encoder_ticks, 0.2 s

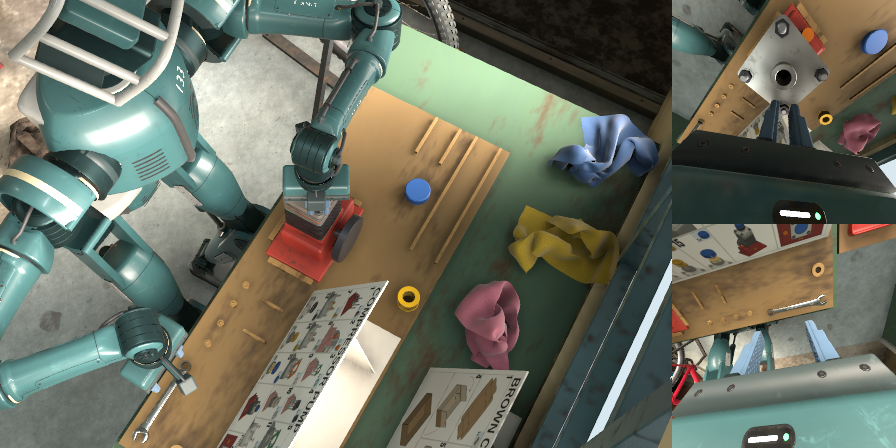R joints 90 86 -81 134 -82 97 -130, 302 -327 215, -1 1 -100, -3 -100 -1, 58. L joints 90 25 -79 110 93 -100 -155, 382 49 229, 0 0 -100, 87 50 0, 15. Torso joints 386. Base. Camera 750 -527 1696, -20 35 -91, 87 48 -1
3076,3027,1128,3570,1109,3151,567,58,3070,2332,1144,3302,3111,912,286,15,386,0,0,2048

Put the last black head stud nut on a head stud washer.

3076,3028,1128,3571,1109,3150,567,58,3070,2332,1139,3302,3109,917,241,27,387,0,0,2048
